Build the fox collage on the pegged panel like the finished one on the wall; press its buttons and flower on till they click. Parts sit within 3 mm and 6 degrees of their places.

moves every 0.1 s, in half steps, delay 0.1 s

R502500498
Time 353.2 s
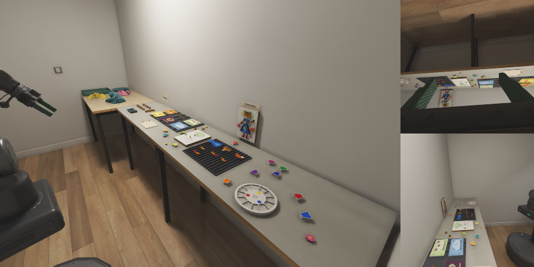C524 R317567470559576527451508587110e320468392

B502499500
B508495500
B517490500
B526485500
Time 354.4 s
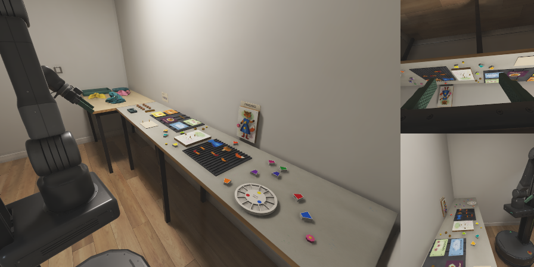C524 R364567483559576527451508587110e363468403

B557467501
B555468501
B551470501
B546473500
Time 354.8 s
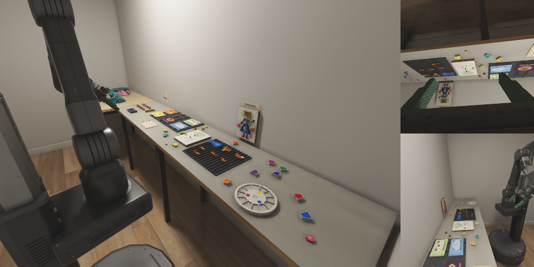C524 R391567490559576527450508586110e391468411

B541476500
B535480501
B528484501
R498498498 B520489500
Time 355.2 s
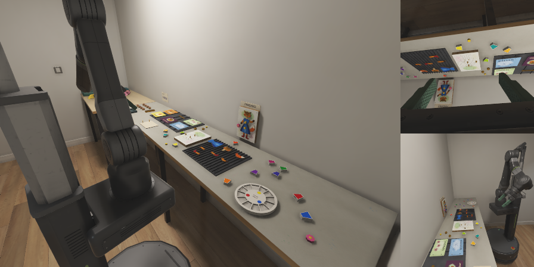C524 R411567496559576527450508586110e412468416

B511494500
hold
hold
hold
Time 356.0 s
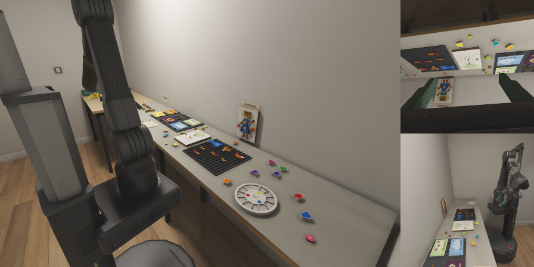C524 R415567497559576527450508586110e418468418

R502518498e500518500
R502528498e500530500
R502536500e500538500
R502546500e497542504
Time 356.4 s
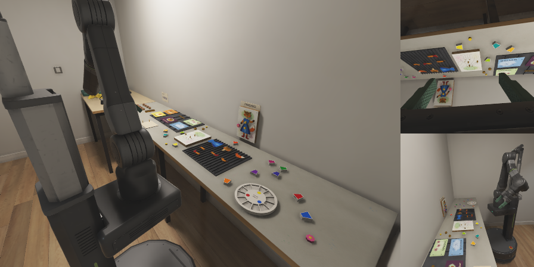C524 R415572497559576527450508586110e418472418

R502550498e495542505
R502544498e497540504
R502540498e500540502
R502540498e500540500
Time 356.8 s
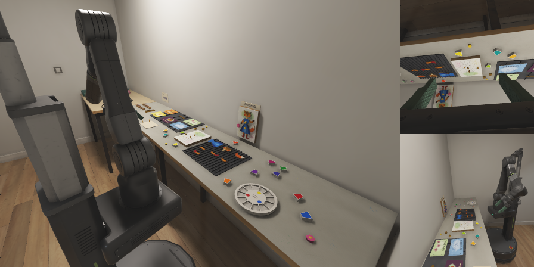C524 R415582497559576527450508586110e418481419

R502536498e500540500
R500536498e500540500
R500538500e500540500
R502540500e500540500
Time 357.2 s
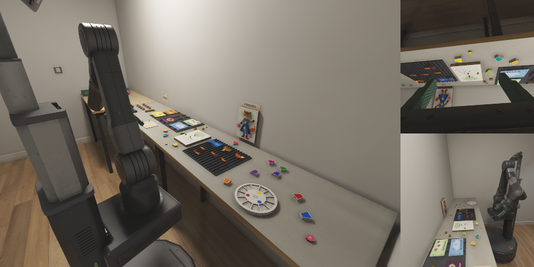C524 R415591497559576527450508586110e418490419

R502540498e500540500
R502540498e500540500
R502538498e500540500
R502538500e500540500
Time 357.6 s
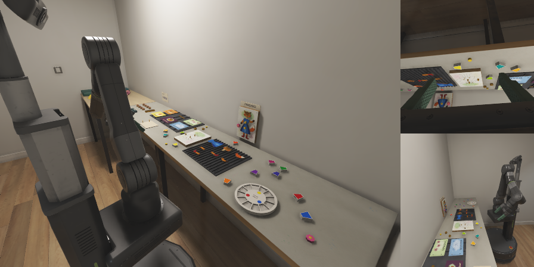C524 R415600497559576527450508586110e418499419

R502540498e500540500
R502538498e500540500
R500536498e500540498
R500538500e500540500
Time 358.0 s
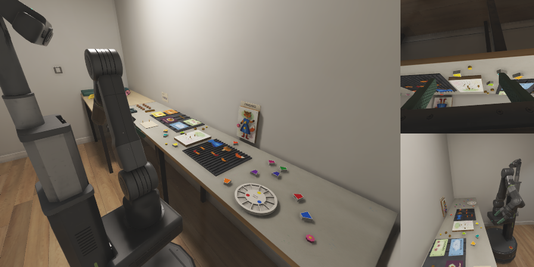C524 R415609497559576527450508586110e418508419

R502536500e500540498
R502526500e505538495
R502516498e505524495
hold
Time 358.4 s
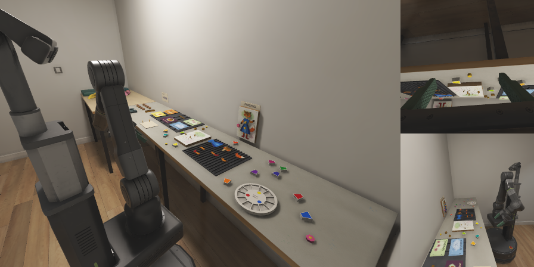C524 R415616497559576527450508586110e418517418

hold
hold
hold
R502498500500502500460
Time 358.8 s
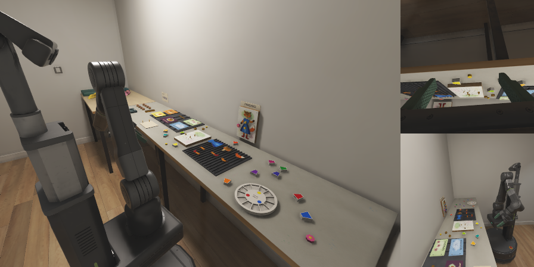C524 R415616497559576527450508586110e418517418

R510492502504506503460
R524488502507514505460
R548484504515528509460
R568484508520540512460
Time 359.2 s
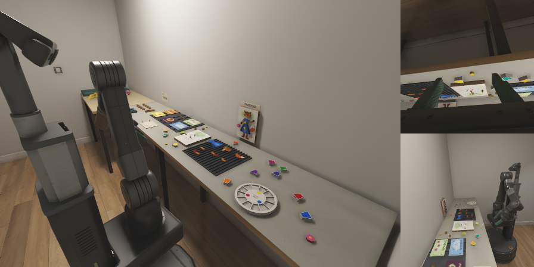C524 R418614497559577525458503590075e420517418

R582486508524548512473
R586488509526552513500
R584492507527552511500
R582492505528554511500
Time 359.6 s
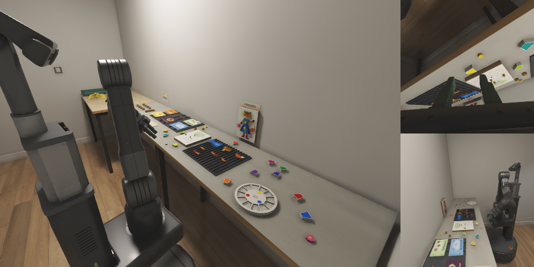C524 R436611500560578518494482598043e426516417

R581494502529554509500
R579494500527554509500
R576494497527554507500
R576494497529554507500
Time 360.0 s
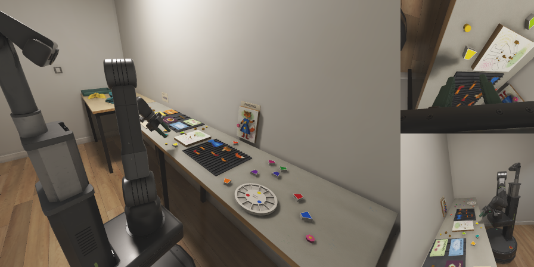C524 R454610500559580509536463586043e431515418

R576496495530552505500
R574496493528554505500
R572498493528554505500
R572498493528554503500
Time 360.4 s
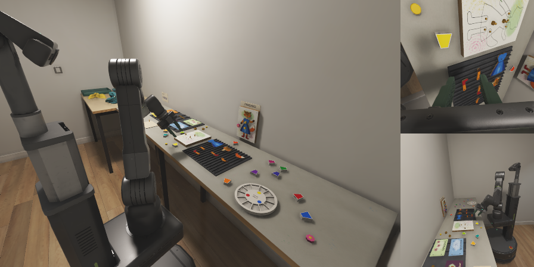C524 R470609499558582502568450554043e436515419

R573496489528554503500
R573498487528554503500
R572498484526554501500
R570498484527554499500
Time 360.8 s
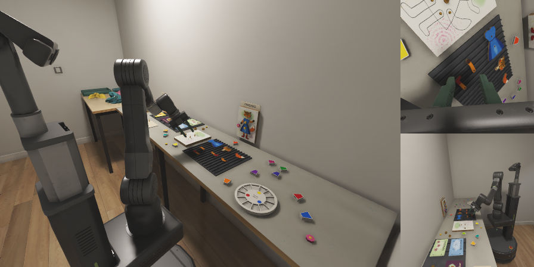C524 R487609497555583496583445510043e440516420

R570498482527554499500
R571500480527554499500
R571500480527556497500
R571500478527556497500
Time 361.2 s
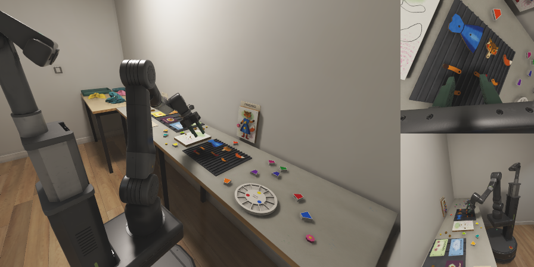C524 R502609493553584490577447464043e445516422

R569502476527554497500
R570502472525554496500
R568502470525556494500
R568504470525556494500
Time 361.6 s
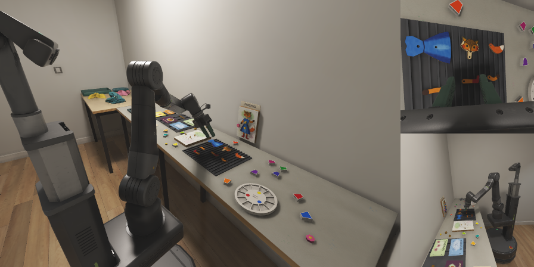C524 R518610488550585485552457426043e451517424

R569506468526554492500
R571506466524554492500
R569508464524556492500
R570510462524556492500
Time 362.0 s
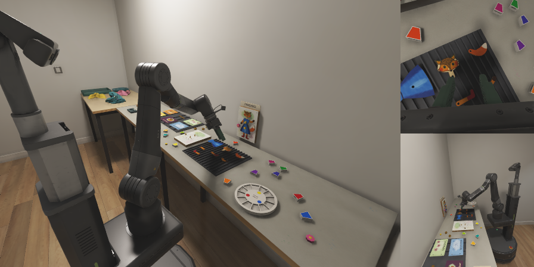C524 R534611481547586481513472405043e457519426

R571514458524556490500
R571518456524554490500
R567524455522552490500
R560532460520548491500
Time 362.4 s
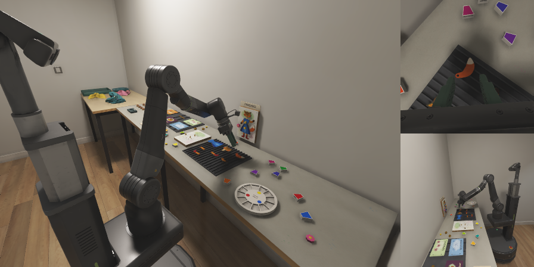C524 R550615472544587478470491405043e465521428

R542534471513532494500
R524530482507516495500
R508518491
R501508496
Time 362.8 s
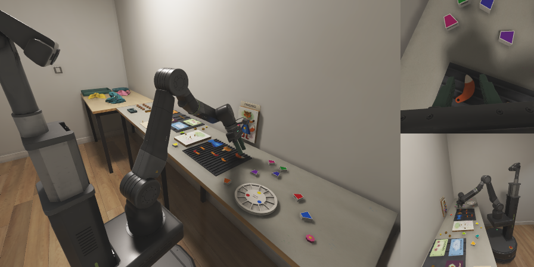C524 R558622466542587476450500413043e473524430

R500500498500500500500
hold
R498498500
hold
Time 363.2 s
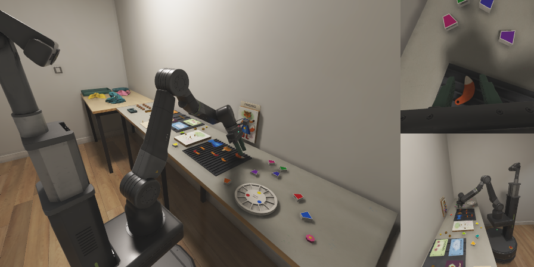C524 R558623466542587476450500413043e473524430

hold
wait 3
R496498497
hold
hold
